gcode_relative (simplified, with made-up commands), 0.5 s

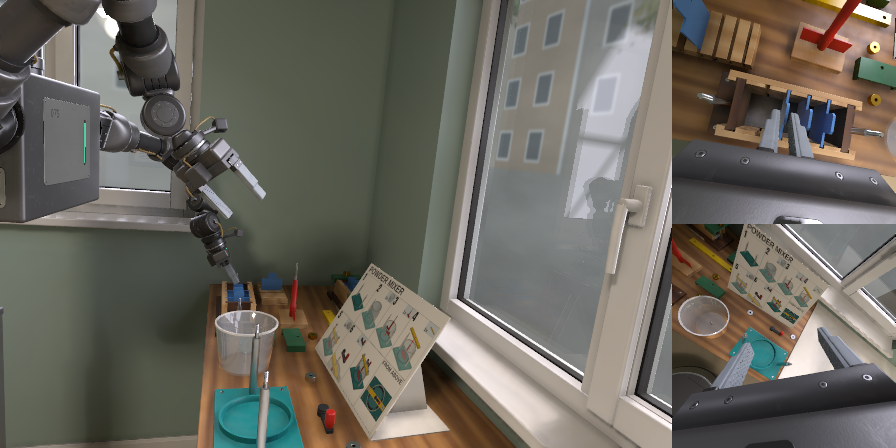R 511 -157 463, 69 17 -70, 65 -58 50, 90. L 469 433 124, 50 5 -86, 12 -99 1, 13. Base. Camera 564 -1027 580, 15 97 -16, 99 -14 10

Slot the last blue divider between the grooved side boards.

T2 G91 G1 X49.7 Y101.3 Z5.1 A0.2 B0.1 C0.0 S16.2
